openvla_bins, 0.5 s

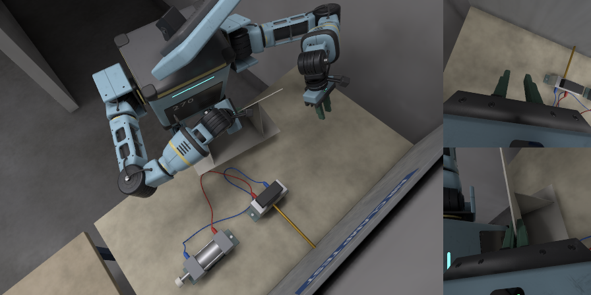R 66 -136 987, 40 -29 87, 46 88 9, 3. L 365 -125 936, 43 65 63, -65 70 -27, 30. Base. Camera 1134, -8 -43 -90

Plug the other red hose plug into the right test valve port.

186 86 159 126 117 105 1 128 128 128 128 128 128 70 128 128 128
